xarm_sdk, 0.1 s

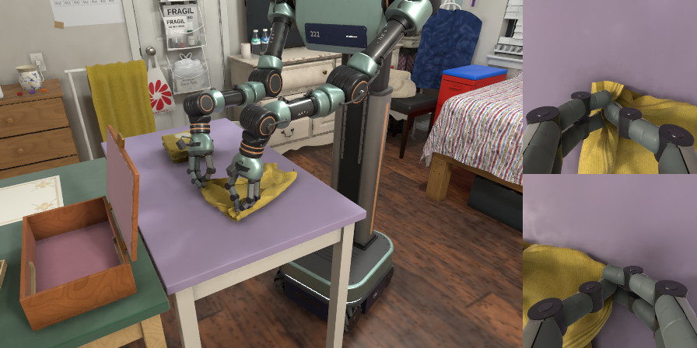R 634 -113 33, 31 30 -90, 11 -95 -28, 0, tips 0 -2 141, 12 2 143, -12 6 145. L 658 62 41, 23 -15 -96, 9 -98 17, 0, tips 0 3 141, 12 -6 144, -12 -8 145. Base. Camera 1228 676 563, -65 -60 -46, -67 74 -3
right.set_servo_cartesian([633.9, -113.4, 33.3, -162.9, -19.2, 0.9])
right.set_gripper_position(0)
right.move_thumb(0.0, -2.3, 141.4)
right.move_index(11.5, 1.6, 143.2)
right.move_middle(-11.5, 5.9, 145.4)
left.set_servo_cartesian([658.3, 62.1, 40.9, 169.9, -12.0, 7.5])
left.set_gripper_position(0)
left.move_thumb(0.0, 3.0, 141.0)
left.move_index(11.5, -6.3, 144.0)
left.move_middle(-11.5, -7.9, 144.6)
base.move(0.0, 0.0, 0.0)

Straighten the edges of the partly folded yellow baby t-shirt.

right.set_servo_cartesian([633.9, -113.2, 33.3, -162.9, -19.2, 0.9])
right.move_thumb(0.0, 14.5, 131.0)
right.move_index(11.5, -10.2, 136.7)
right.move_middle(-11.5, -11.9, 136.0)
left.set_servo_cartesian([658.6, 55.5, 35.2, 170.9, -12.1, 7.4])
left.move_thumb(0.0, -12.7, 131.6)
left.move_index(11.5, 8.2, 136.8)
left.move_middle(-11.5, 7.9, 136.8)
